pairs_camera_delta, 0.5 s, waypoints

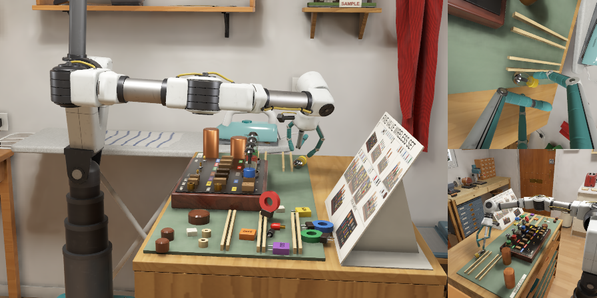R 248 19 1943, -5 69 73, 43 -64 64, 67, tips 0 53 155, 29 16 200, -29 17 200. Base. Camera 527, 1 -97 -23

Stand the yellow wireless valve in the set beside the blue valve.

position x=-1 y=+31 z=+18 grip=-1 thumb thumb_x=+0 thumb_y=+0 thumb_z=+0 index index_x=+0 index_y=+0 index_z=+0 middle middle_x=+0 middle_y=+0 middle_z=+0 | base forward=+0 left=+0 turn_left=+0.0
